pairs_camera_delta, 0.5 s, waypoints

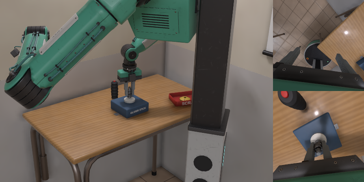R -35 8 1877, -1 92 40, 93 -14 34, 21. L -351 -3 1414, -1 91 41, 31 -38 87, 110. Base. Camera 869, 1 -91 -41

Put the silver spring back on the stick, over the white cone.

R: position x=+0 y=+3 z=+1 rotation rx=+0.1 ry=+0.0 rz=+0.1 grip=+40 | L: position x=+0 y=+0 z=+0 rotation rx=+0.1 ry=+0.0 rz=+0.0 | base forward=+0 left=+0 turn_left=+0.0
